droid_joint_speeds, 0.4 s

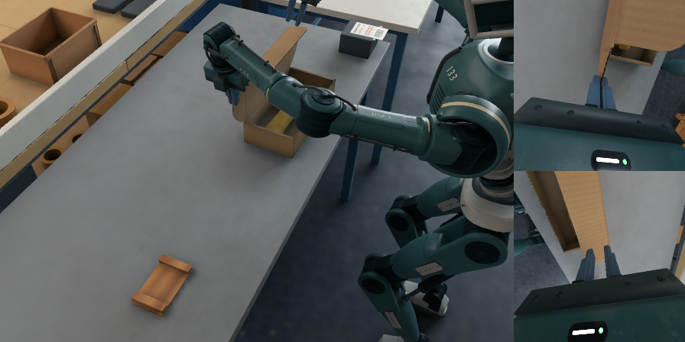R joints 113 13 -91 59 -80 96 -46, 581 -74 285, 20 3 -98, 98 4 20, 18. L joints 102 25 -94 46 109 -95 -69, 614 214 189, -1 -21 -98, -100 2 1, 2. Torso joints 362. Base. Camera 41 1148 1046, 33 -61 -72, -88 -47 -1

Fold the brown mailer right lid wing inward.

[-0.14, 0.44, 0.11, -0.06, 0.10, -0.02, -0.45, 0.71, 0.00, 0.00, 0.00, 0.00, 0.00, 0.00, 0.00, 1.00, 0.000, 0.000, 0.000, 0.000]
